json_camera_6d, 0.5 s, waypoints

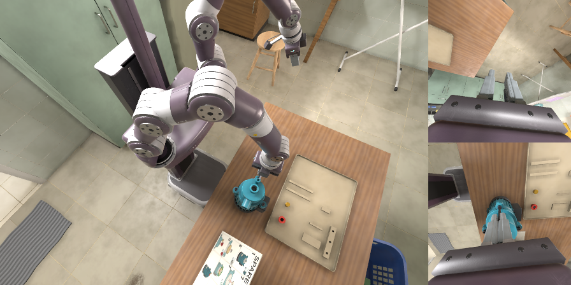R 188 115 755, 3 44 90, 91 35 -21, 5. L 343 -349 815, 46 32 83, 13 -95 29, 24. Base. Camera 1004, -3 -45 -89
{"right": {"position": [0.188, 0.115, 0.755], "rotation": [0.405, -0.825, 0.394, 0.914, 0.350, -0.205], "gripper": 0.005}, "left": {"position": [0.343, -0.349, 0.815], "rotation": [-0.880, 0.022, 0.474, 0.132, -0.948, 0.289], "gripper": 0.024}, "base": [0.000, 0.000, 0.000]}

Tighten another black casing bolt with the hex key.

{"right": {"position": [0.189, 0.117, 0.757], "rotation": [0.996, -0.089, 0.006, 0.083, 0.892, -0.444], "gripper": 0.000}, "left": {"position": [0.344, -0.349, 0.815], "rotation": [-0.880, 0.022, 0.474, 0.132, -0.948, 0.289], "gripper": 0.024}, "base": [0.000, 0.000, 0.001]}
